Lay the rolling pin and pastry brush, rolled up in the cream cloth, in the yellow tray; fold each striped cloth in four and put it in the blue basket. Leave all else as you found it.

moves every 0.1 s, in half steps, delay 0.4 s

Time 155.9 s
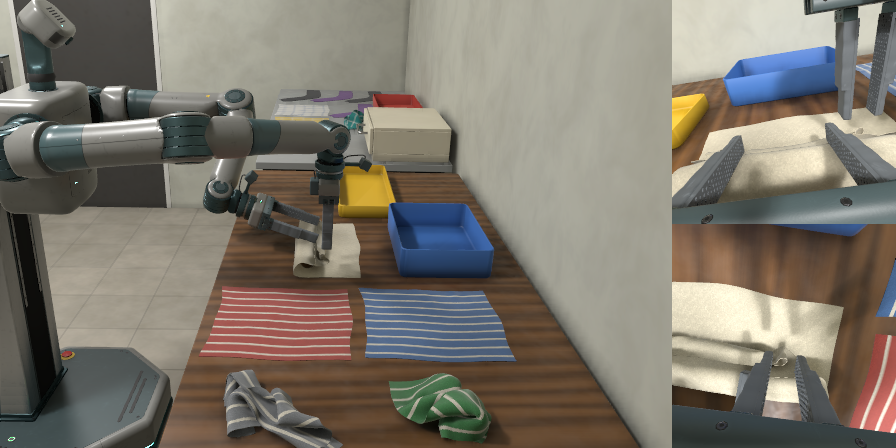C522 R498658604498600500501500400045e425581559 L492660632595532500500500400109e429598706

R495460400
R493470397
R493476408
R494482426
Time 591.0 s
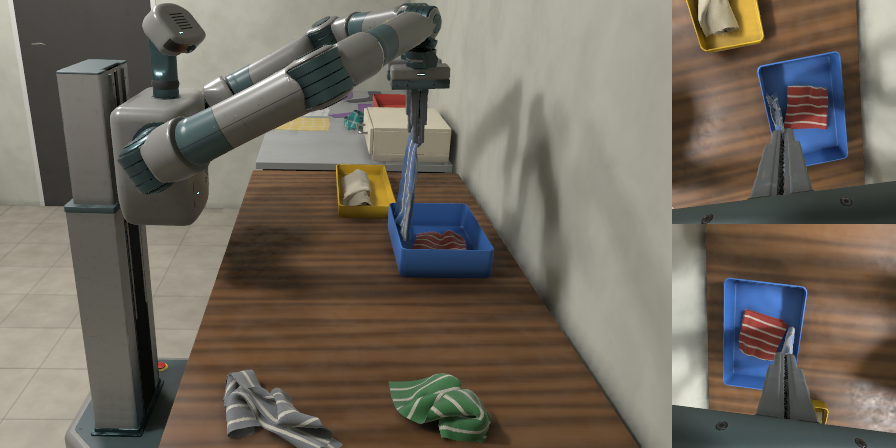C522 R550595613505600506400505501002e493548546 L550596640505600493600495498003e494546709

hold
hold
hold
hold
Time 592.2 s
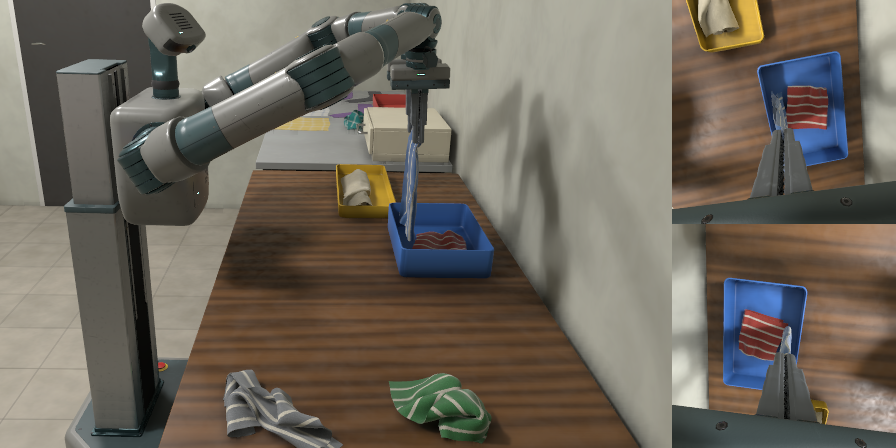C522 R550595613505600506400505501002e493548546 L550596640505600493600495498003e494546709

hold
hold
hold
hold
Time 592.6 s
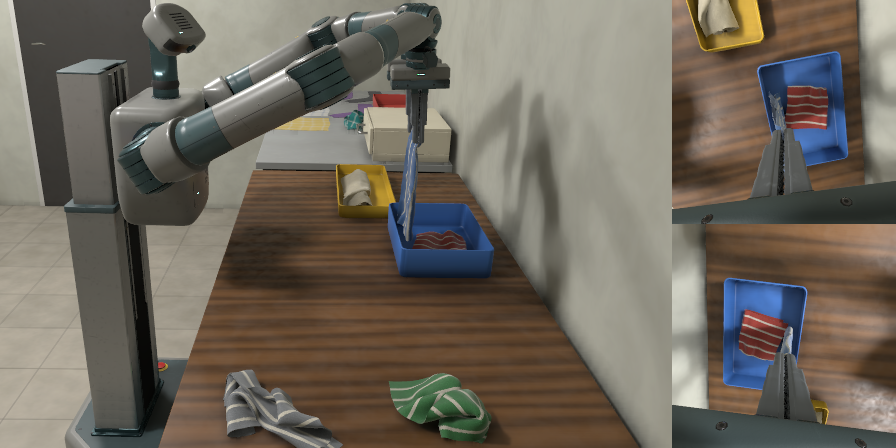C522 R550595613505600506400505501002e493548546 L550596640505600493600495498003e494546709

hold
hold
hold
hold
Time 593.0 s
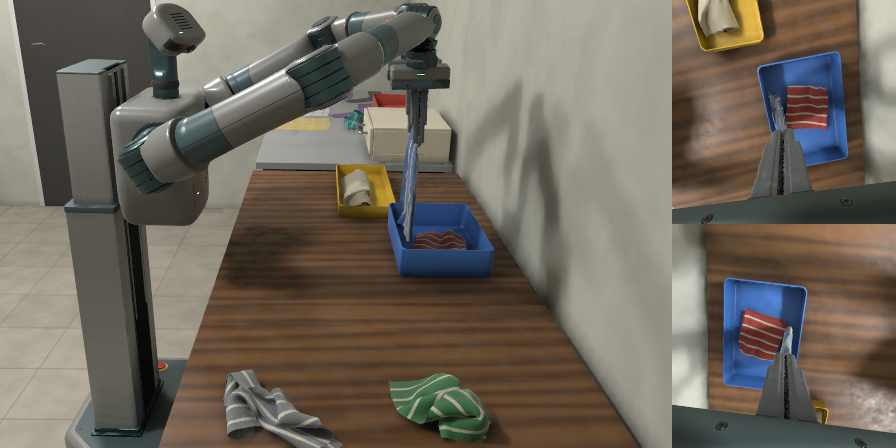C522 R550595613505600506400505501002e493548546 L550596640505600493600495498003e494546709

hold
hold
hold
hold
hold
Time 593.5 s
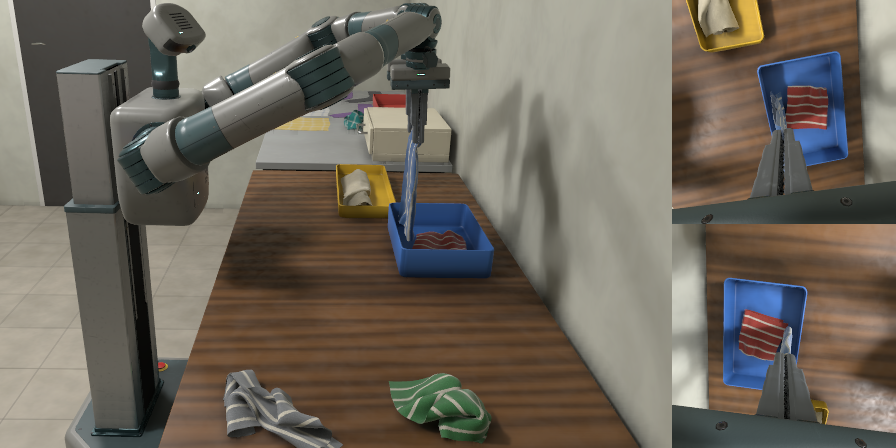C522 R550595613505600506400505501002e493548546 L550596640505600493600495498003e494546709

hold
hold
hold
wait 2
R498506501 L498506501
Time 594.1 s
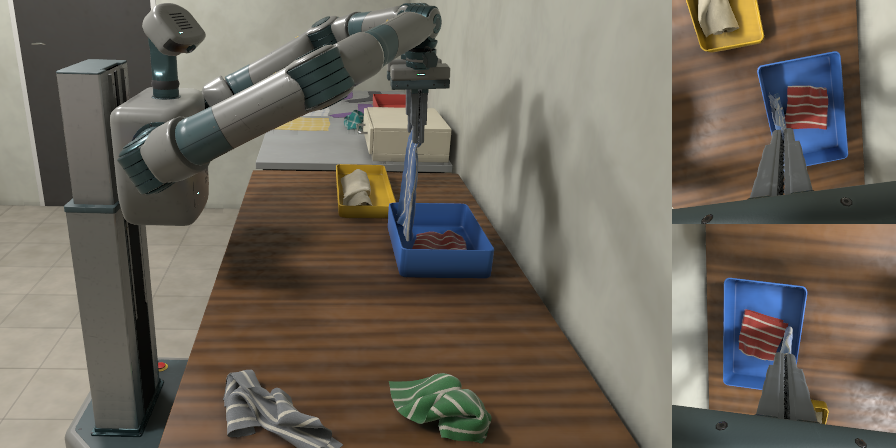C522 R550595613505600506400505501002e493548546 L550596640505600493600495498003e494546709

R498516501 L498516501
R503528501 L503528501
R507534502 L507534502
R515534502 L517532501
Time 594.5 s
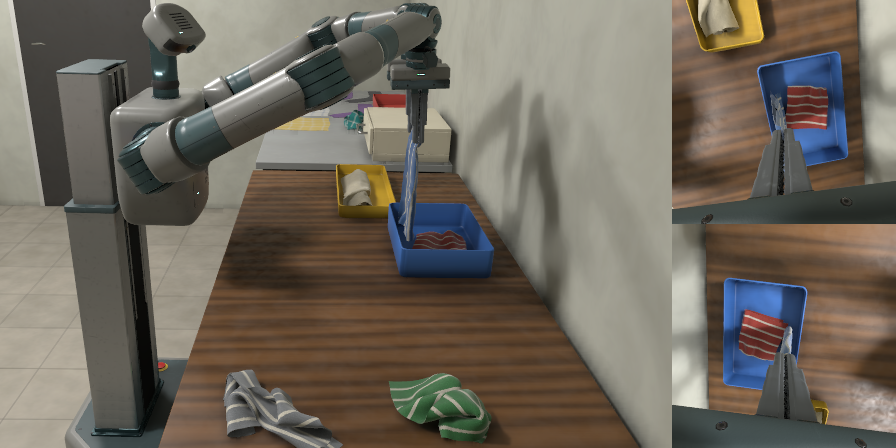C522 R550595613505600506400505501002e493548546 L550596640505600493600495498003e495547709

R525530501 L525528501
R534524500 L534524500501500497500
R538518501501500497500 L538520501
R540516500501500496500 L540516500501500496500
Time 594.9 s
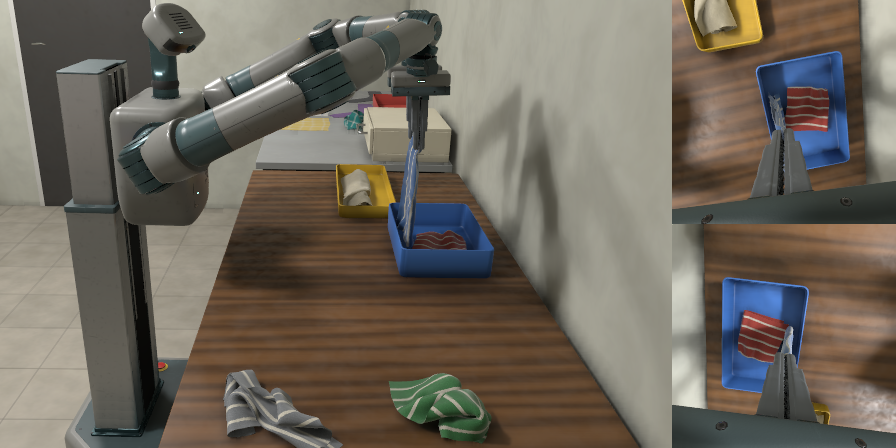C522 R551601613505600506400505501002e494551545 L552601640505600494600495498003e496549710

R540516500 L540516502
R540518500499500496500 L540518500
R538520501499500496500 L538520501501500496500
R536524501499500496500 L536524501
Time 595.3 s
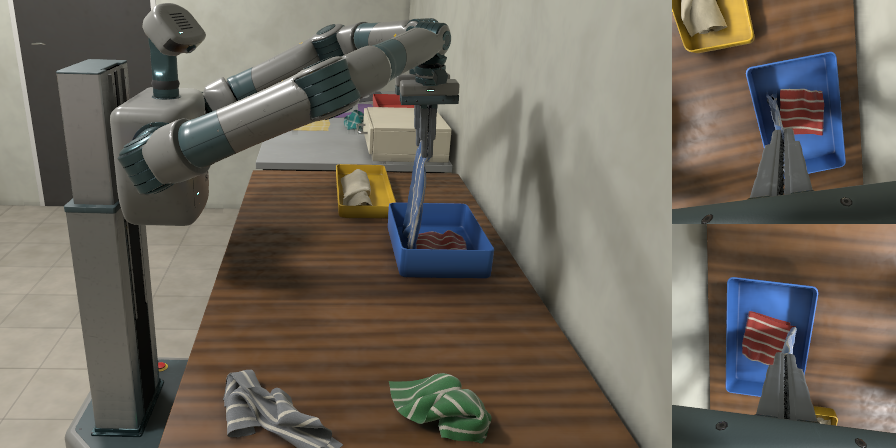C522 R558604613505600506400505501002e496554548 L558605640506600494600494498003e498552706

R534526500 L534526500
R532526501501500496500 L534528500499500496500
R532528501 L534528500
R532528501501500496500 L532528501500498494500
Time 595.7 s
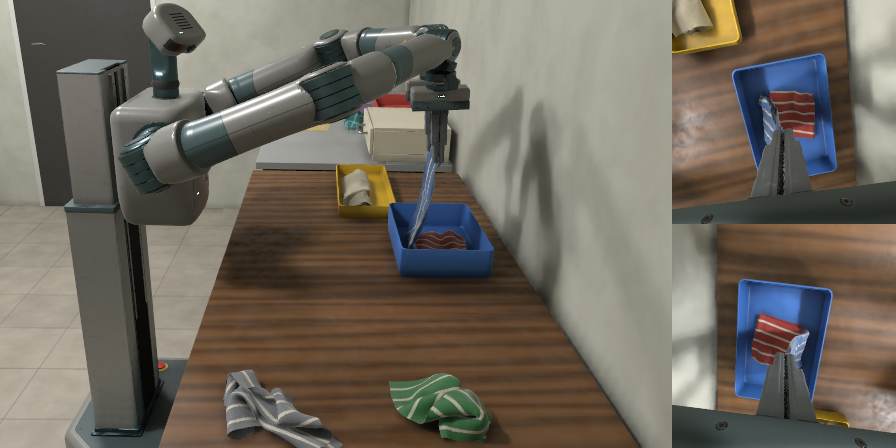C522 R564608613507600506400507501002e498556551 L565608640507600494600493498003e500555703

R532530501501500496500 L530528501
R534528500 L532528501
R531528499499500496500 L532528501499500496500
R531530499499500496500 L532530501
